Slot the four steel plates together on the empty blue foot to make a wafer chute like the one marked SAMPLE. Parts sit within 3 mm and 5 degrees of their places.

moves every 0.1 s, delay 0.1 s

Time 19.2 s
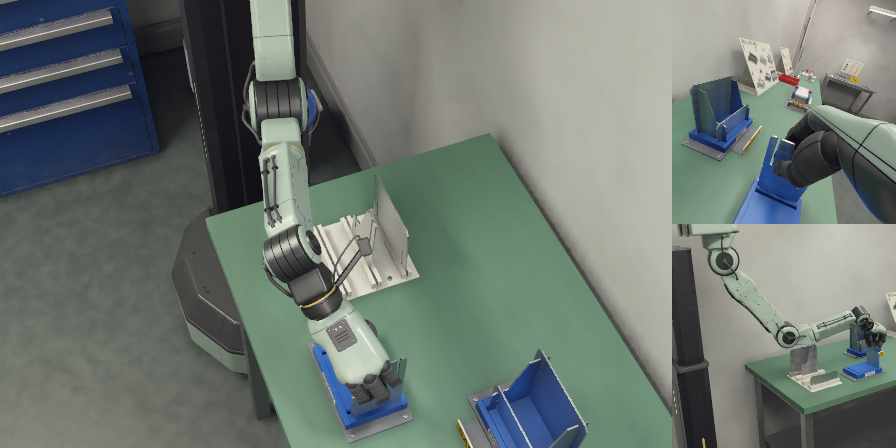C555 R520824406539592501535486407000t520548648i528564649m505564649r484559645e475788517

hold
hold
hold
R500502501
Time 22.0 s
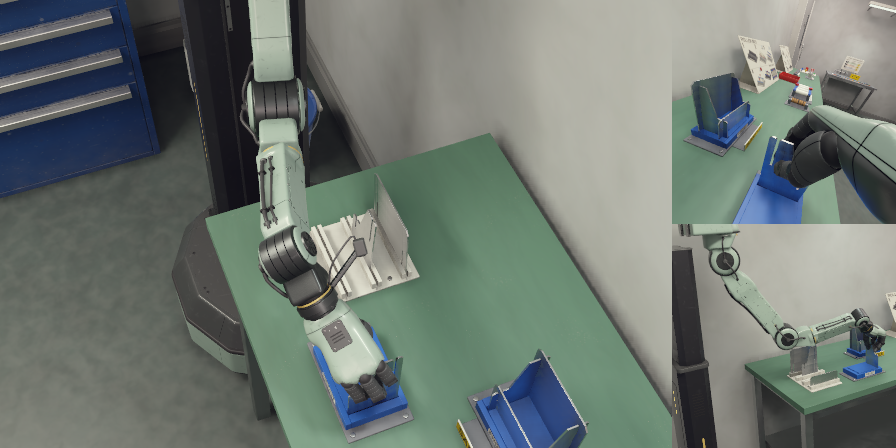C555 R519826408538592502534488407000t519548648i528564649m505564650r484559645e474789518

hold
hold
hold
R499503500
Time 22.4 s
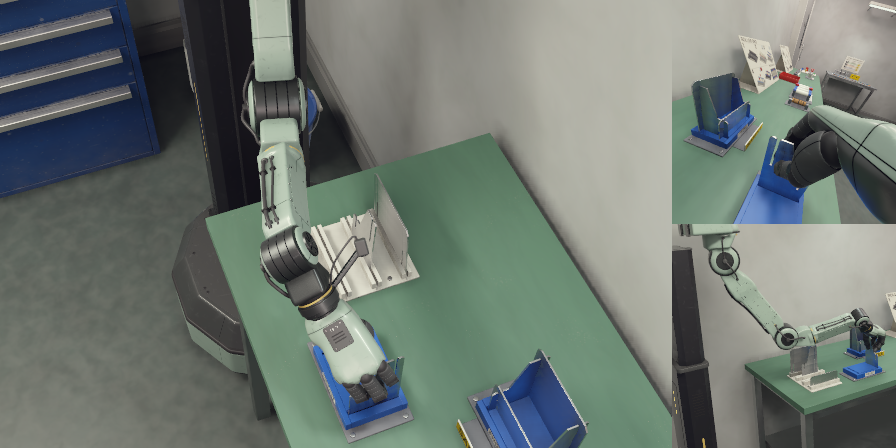C555 R519826408538592502534488407000t519548648i528564649m505564650r484559645e474789518

R500507501501500500500
R500508501
R499506501
R498503503
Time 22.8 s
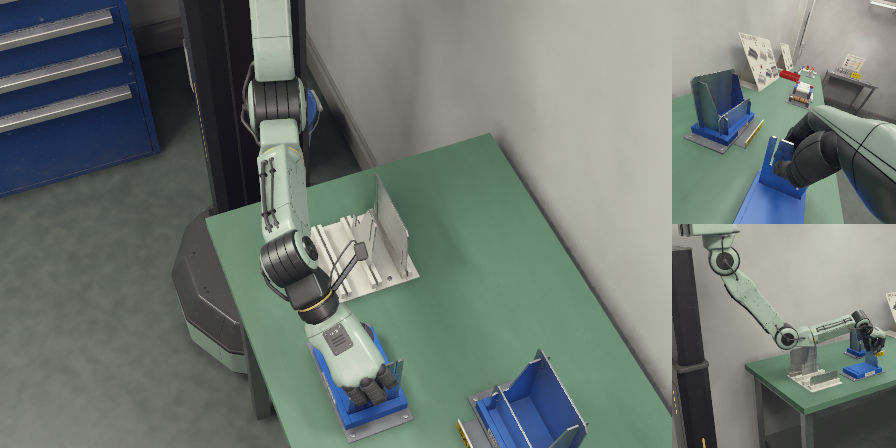C555 R519828408538592502534488407000t520548648i528564649m505564650r484559645e474789518

R498503506500500500500t501513496i499491497m501495498
Rt500504499i500497499m500498499
Rt500499500i500501500m499500500
Rm500501500r500501500
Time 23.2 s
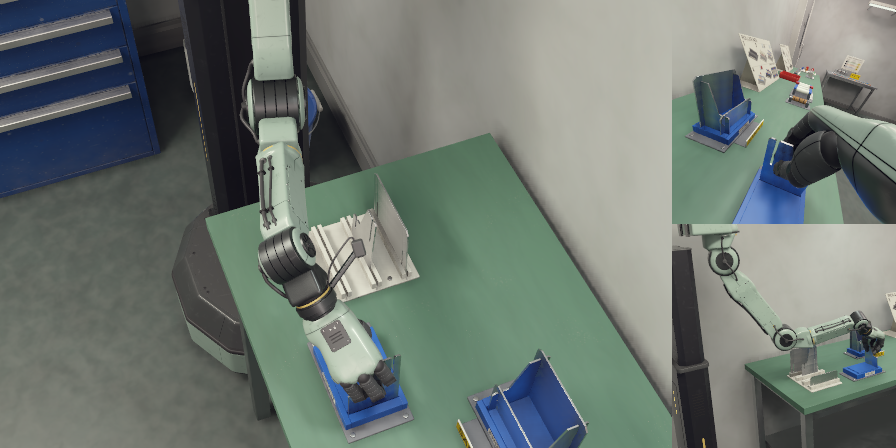C555 R518828409539592502534488407000t520547648i528564650m505565650r484559645e474790520

Ri500501500r500502500
Rt500500499i500501500m500501500
Rt500497500i500503500m500503500r500504500
Rt500492500i500508500m500509500r500506500
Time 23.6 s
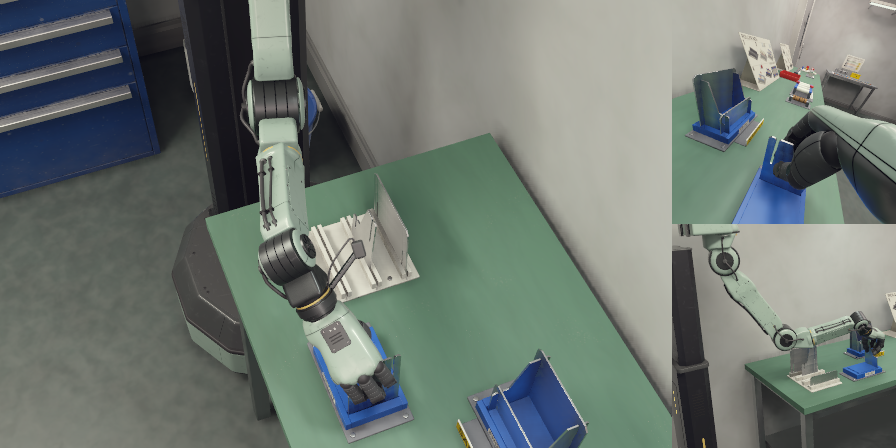C555 R518829409538592502534488407003t520545648i528567650m505567650r484561645e474790520

Rm500509499r500511500
Rt500496500m500505499r500512500
R500500500i499502500m500501500r500509500
hold
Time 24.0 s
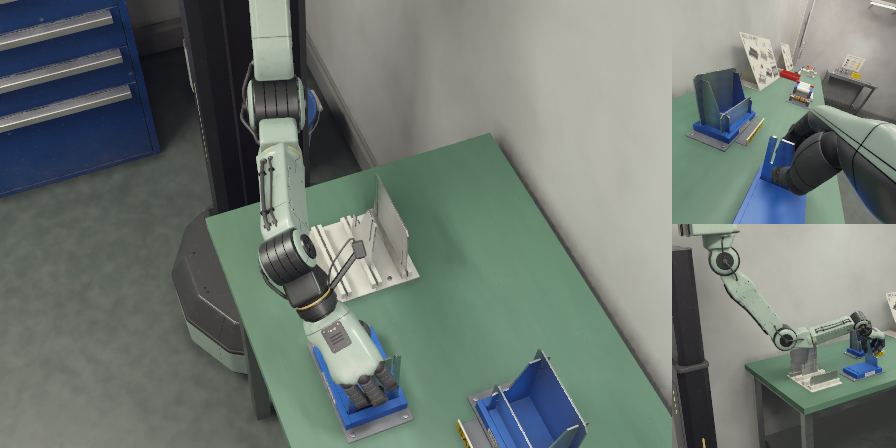C555 R518829409538592502534488407017t520538648i528574650m505575649r484572645e474790520

hold
hold
R500493501t500495500i500504500m500504500r500504500
R499483501i500505500m500505500
R499471502r500504500
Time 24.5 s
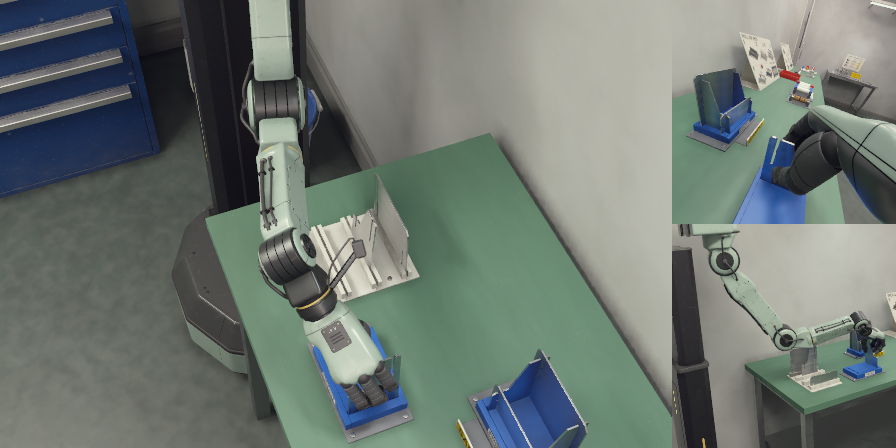C555 R518828410538592502534488407018t520538648i527575650m505575650r484576645e474790520

R498462504500501500500
R496462509500504499500
R494468516501508499500
R492479523501513498500t500500501
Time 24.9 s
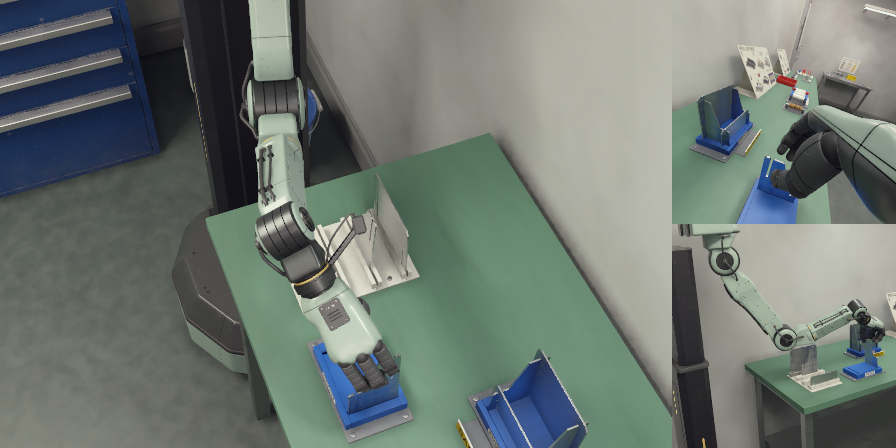C555 R517812412539592500530487405027t519534648i527579650m505579650r484580645e474792522

R490489528501517498500
R490495530502518498500
R492497530502518498500
R495499531501518498500
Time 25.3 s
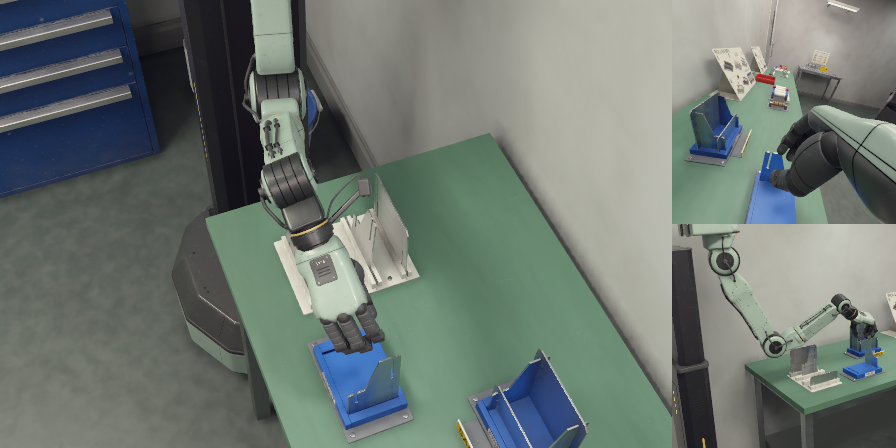C555 R513806424541591491504488401027t519534649i527579650m505579650r484580645e474799537

R497500531501518498500
R499502532502518498500
R500503532502518498500
R501503532501518498500
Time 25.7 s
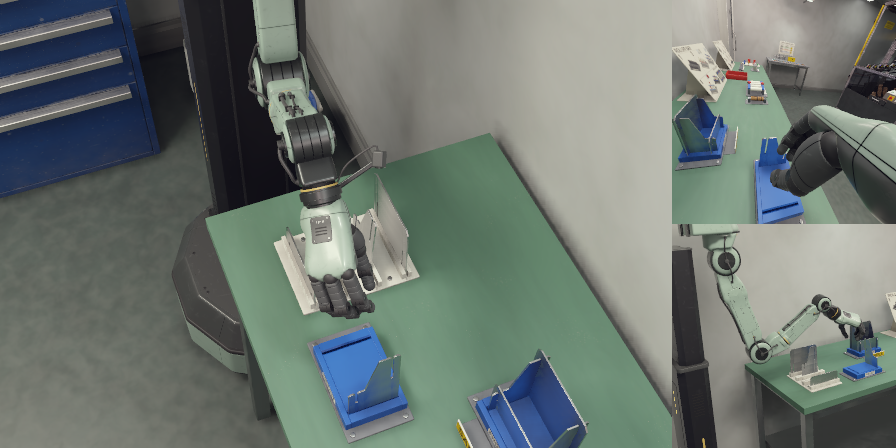C555 R512806436540590482480490403027t519534649i527579650m505579650r484580645e475803549

R502503532501518498500
R502503532502518498500
R501502532502518498500
R501502531501518498500
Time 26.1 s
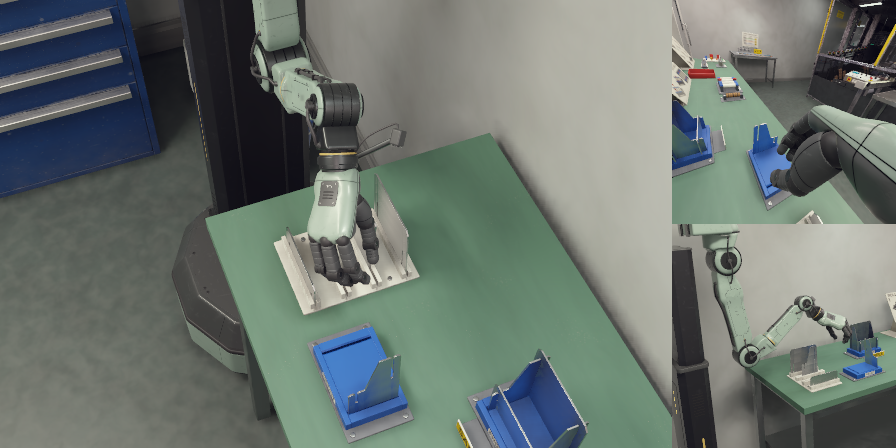C555 R512807451537588471450492414027t519534649i527579650m505579650r484580645e474806565

R501503531501518498500
R502503532502518498500
R502503532502518498500
R502503531502518498500
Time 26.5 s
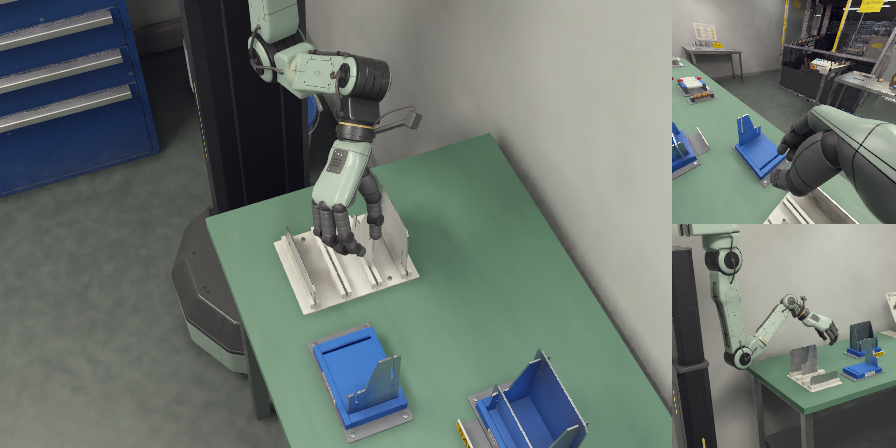C555 R512808463531588463430495429027t519534649i527579650m505579650r484580645e472806570

R502503531502518498500
R502503531502518498500
R502503529502517498500
R502502523501513498500
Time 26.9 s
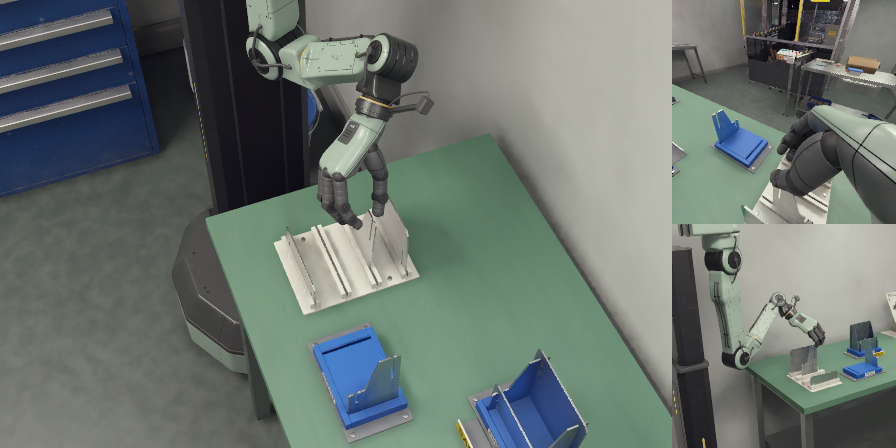C555 R513809478522587456411499454027t519534649i527579650m505579650r484580645e472806572

R501502515501509499500
R500501507
R501501502501501500500
hold
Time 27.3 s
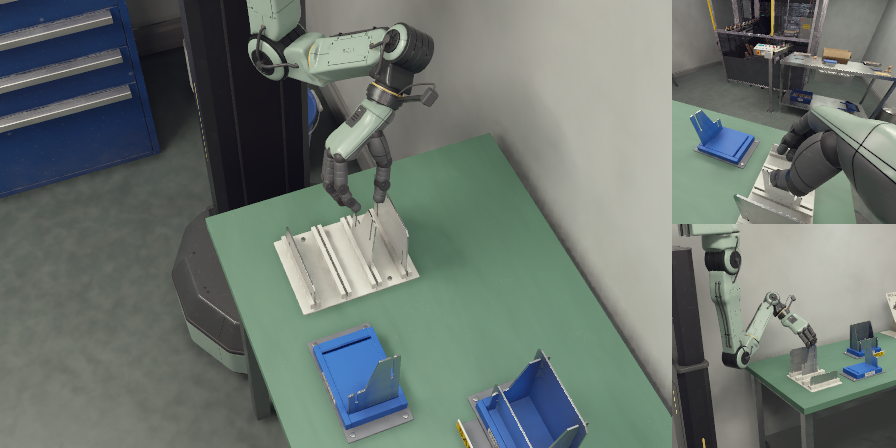C555 R513809484519587454407501464027t519534649i527579650m505579650r484580645e473806571

hold
hold
R499505498502500501500
R499512497504500502500
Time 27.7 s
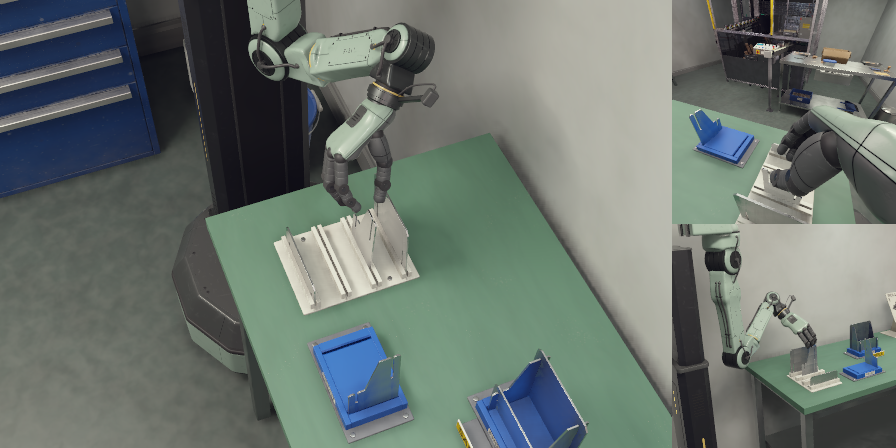C555 R513809484518587455407501464027t519534649i527579650m505579650r484580645e473806571

R500519497505499503500
R500523498504500503500t500503500i500499500m500498500r500499500
R500524500502500501500t500504500i500496500m500495500r500496500
R500523501501500500500m500496500
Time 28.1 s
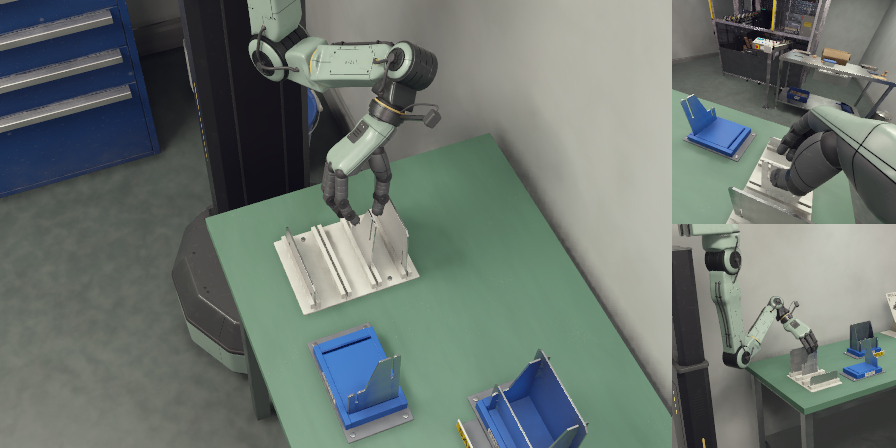C555 R513818483515590460407500464025t519535649i527579650m505578650r484579645e473806571

R500522501t500504499i500499500m500499500
R501521500t501509498i500497499m500498499r500495500
R501517500t500503500i500498500m500497500r500498500
R500511500t500503500i500496500m500495500r500496500
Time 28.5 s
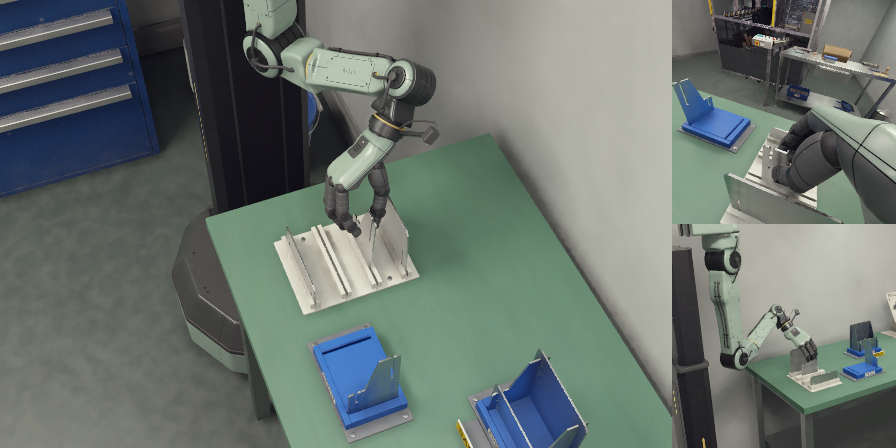C555 R513828483515591461407500464014t520542648i527575649m505575649r484574645e471806573

R500505501t499501501r500496500
R500501500t500503500i500496500m500495500
Rt500503500i500496500m500495500r500496500
Rt500504500i500496500m500495500r500496500
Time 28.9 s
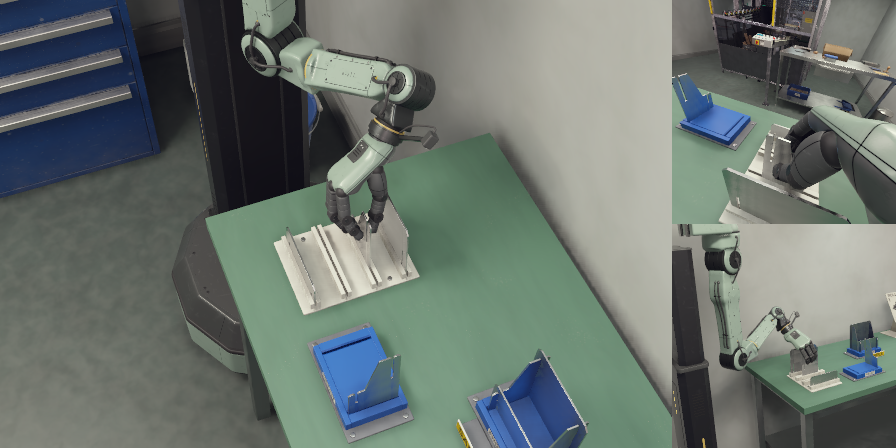C555 R513830483515591461407500464006t520544649i527570650m505568650r484569645e470806574

Rt500504500i500496500m500495500r500496500
Rt500504500i500496500m500495500r500495500
Rt500499500i500496500m501500500r500496500
Ri500495500
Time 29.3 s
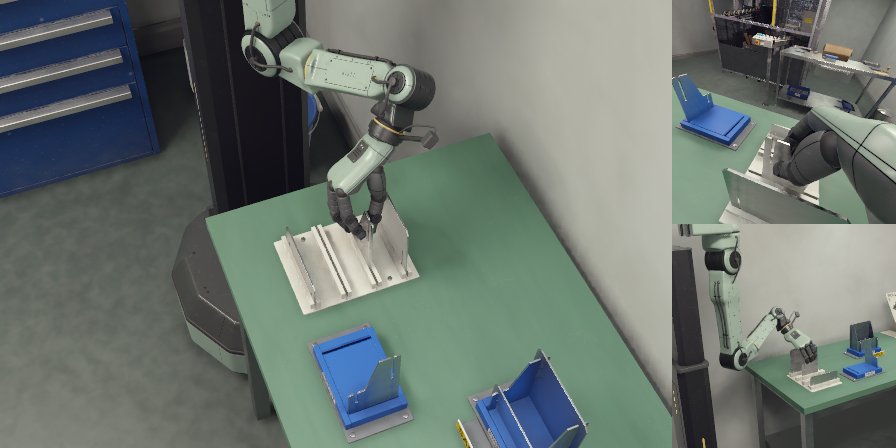C555 R513830483515591461407500464001t520546649i527566650m505565651r484564645e470806574

R500500500t500506498i500499499m500497498r500497500
R500495500t501516495i500496498m500494498r500497500
R500490500t502523492i500492496m500492497
R500482500i500490496
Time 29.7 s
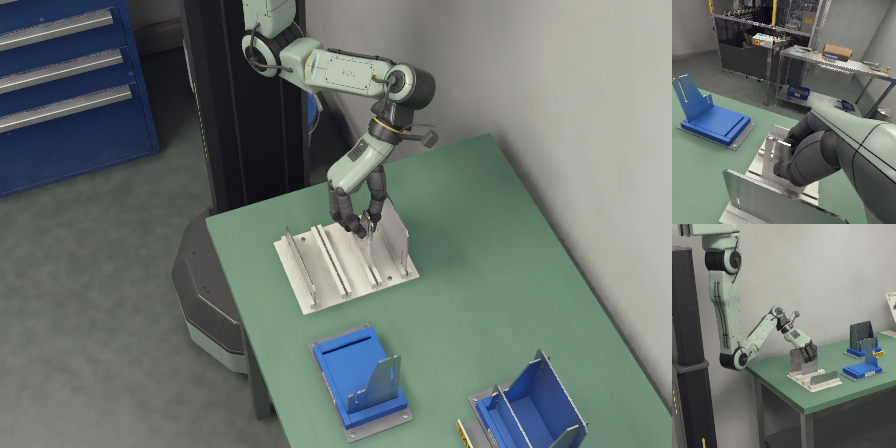C555 R513828483515591461407500464000t519548648i527565650m505565651r484560645e470806574

R500477501m501491496r501497499
R500475500
R500478500
R500484500499500500500
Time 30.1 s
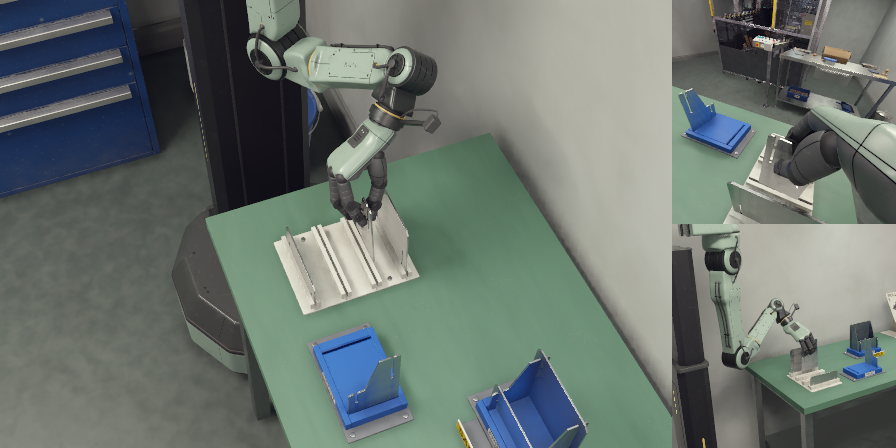C555 R513818483515591461407500464000t520548648i528565650m506564650r484558645e473806571

R500490500
R500495501
hold
hold
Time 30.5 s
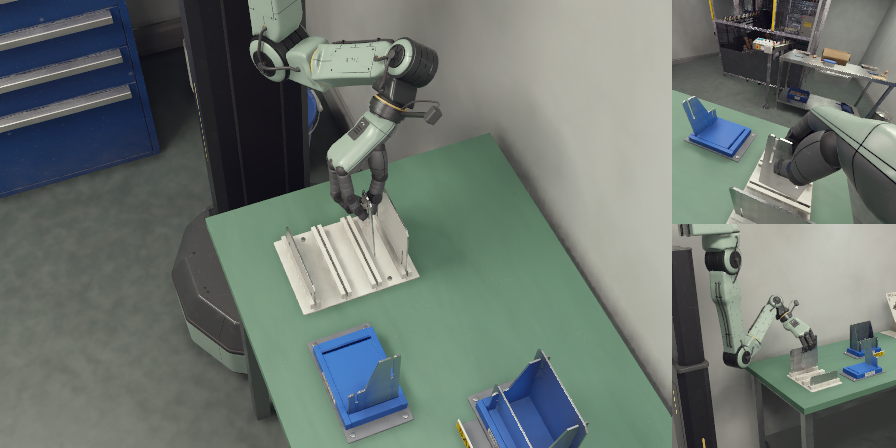C555 R513816483515590460407500464000t520548649i528565650m506564650r484558645e474806571

hold
hold
R499500494500494500500
R498500487500488501500
R497500484499485502500
